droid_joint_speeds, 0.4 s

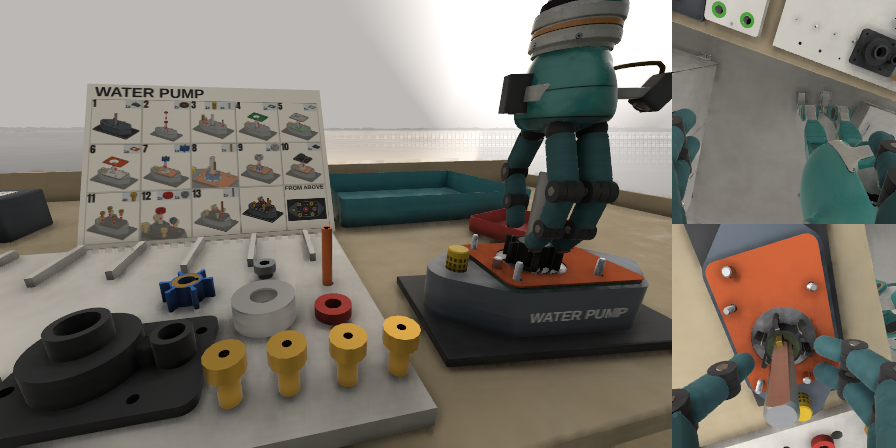R joints 69 100 -55 130 100 -82 -96, 332 -342 99, 0 0 -100, -82 57 0, 45, tips 0 -31 145, 12 31 147, -12 31 147. L joints 138 85 -82 101 -51 115 -37, 344 275 398, 0 0 -100, 0 -100 0, 126, tips 0 75 145, 12 -74 147, -12 -74 147. Torso joints 472. Base. Head -29 18. Camera 190 -45 187, 83 -45 -31, -48 -88 0

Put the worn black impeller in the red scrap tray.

[-0.09, -0.04, -0.05, 0.01, -0.11, 0.09, 0.02, 0.65, 0.000, 0.000, 0.000, 0.000, 0.000, 0.000, 0.000, 0.000, 0.000, 0.00, 0.00, 0.00, 0.00, 0.00, 0.00, 0.00, 0.00, 0.000, 0.000, 0.000, 0.000, 0.000, 0.000, 0.000, 0.000, 0.000, 0.000, 0.000, 0.000, 0.000, 0.00, 0.00]
